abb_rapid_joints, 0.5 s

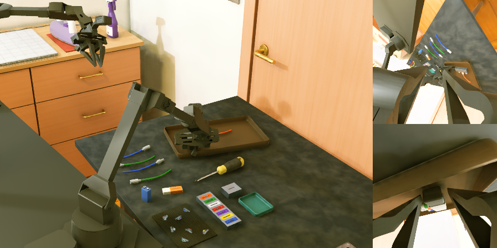R joints 12 38 92 62 35 -95, 581 -252 822, 34 60 -73, -86 51 1, 44. L joints 36 18 74 43 69 -39, 401 60 1077, -10 -72 -69, 89 24 -38, 27. Camera -416 -1369 1751, 57 66 -49, 76 -65 2
T_ROB_R: MoveAbsJ [12.1,37.7,91.9,62.1,35.3,-95.5], vmax, fine, tool0;
T_ROB_R: g_MoveTo 44.1;
T_ROB_L: MoveAbsJ [36.2,17.6,74.2,43.1,68.6,-39.2], vmax, fine, tool0;
T_ROB_L: g_MoveTo 26.5;

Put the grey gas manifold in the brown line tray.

T_ROB_R: MoveAbsJ [11.1,25.1,97.8,56.6,38.0,-88.7], vmax, fine, tool0;
